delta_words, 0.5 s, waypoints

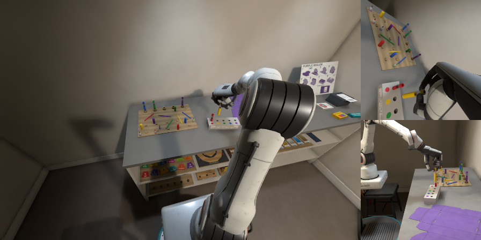R 272 537 706, 22 94 26, -69 -4 73, 2, tips 25 48 154, 26 79 157, 9 64 89, -15 61 79, -32 60 72. Base. Camera 1519, 0 69 72, 100 0 0

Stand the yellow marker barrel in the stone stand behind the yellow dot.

R right 6 down 45 near 3 tipaway 0 close 2t501505498i501495497m500500500r500500500l501500500 B500500500
